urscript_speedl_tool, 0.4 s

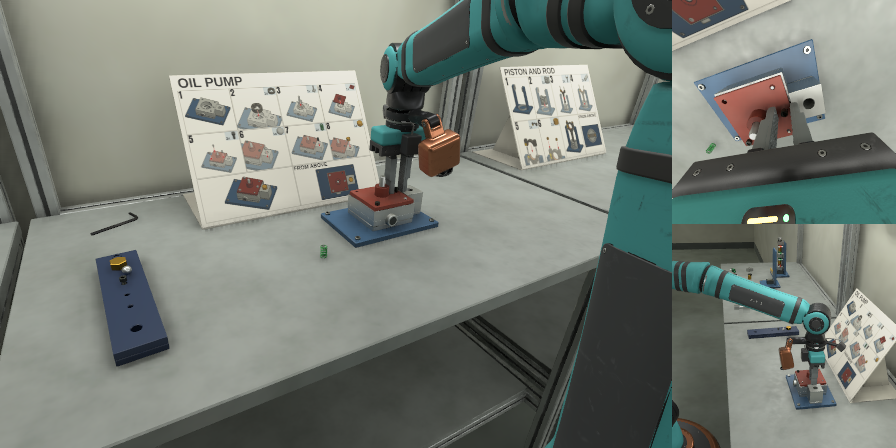R 132 299 777, 1 100 0, 91 0 42, 19. Camera 375, 2 45 89, 100 -3 0

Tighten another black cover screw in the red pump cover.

speedl(in_tool([-0.001, 0.001, -0.001, 0.00, 0.00, -2.02]), a=5)
rq_move(200)
